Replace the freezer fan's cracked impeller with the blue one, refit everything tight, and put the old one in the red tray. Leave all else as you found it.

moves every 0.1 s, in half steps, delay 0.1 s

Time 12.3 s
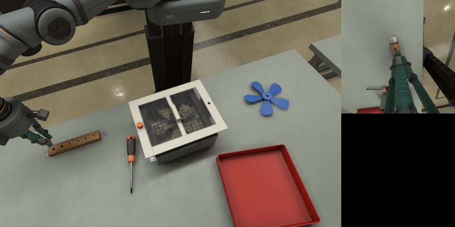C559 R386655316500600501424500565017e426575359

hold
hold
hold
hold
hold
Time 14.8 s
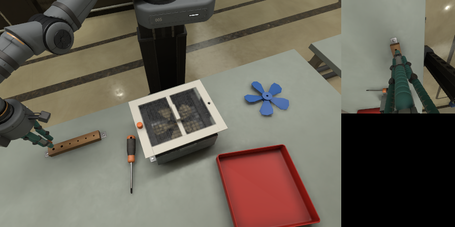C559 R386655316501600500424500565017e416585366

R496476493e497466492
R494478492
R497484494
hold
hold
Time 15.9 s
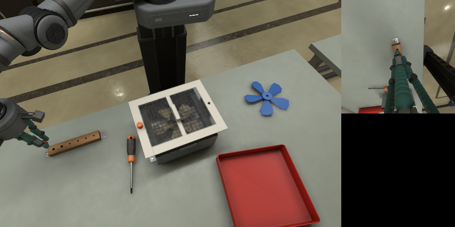C559 R385653314501600501424500565017e415579364

R500534500e500508500
R500528500e500506500
R500518500e499500499
R499510501e499496501
Re499492501
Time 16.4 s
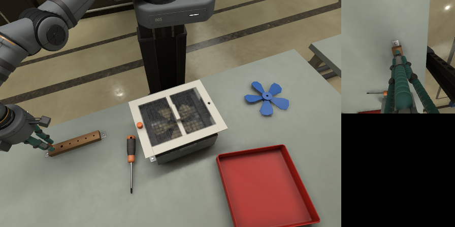C559 R385659314501600501424500565017e415580364

R500500500
hold
hold
R500502500
R500504500
R500508500
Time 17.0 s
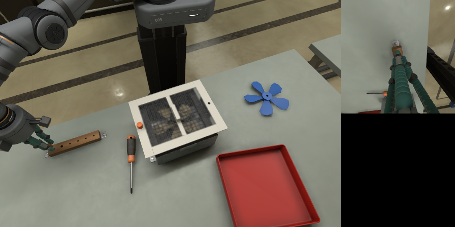C559 R385660314501600500424500565017e415580364

R500510500
R500508500
R500506500
hold
hold
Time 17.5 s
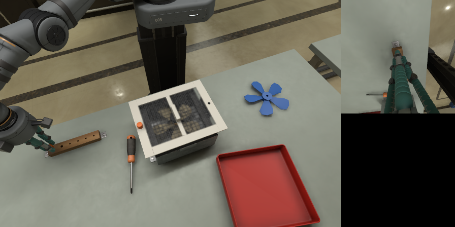C559 R385662314501600500424500565017e415581364

hold
R500502500
R500506500
R500510500
R500510500
R500508500
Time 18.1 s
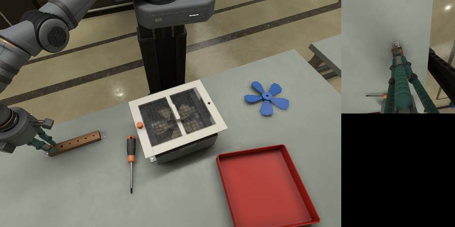C559 R385663314501600501424500565017e415582364

R500506500
hold
hold
hold
R500500500500500500517
hold
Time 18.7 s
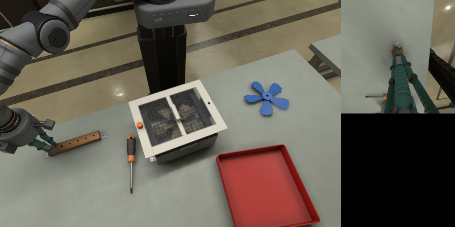C559 R385664314501600500424500565017e415582364

hold
hold
hold
hold
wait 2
R500486500500500500506
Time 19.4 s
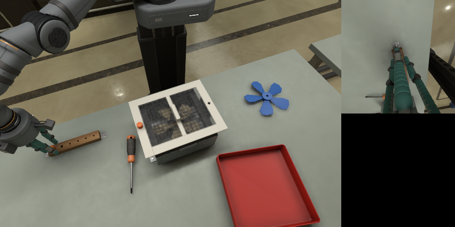C559 R385664314501600500424500565034e415582364

R503470500
R518448501500494500500
R541436506500484500500
R571434510500474500500
R598442513501466499500
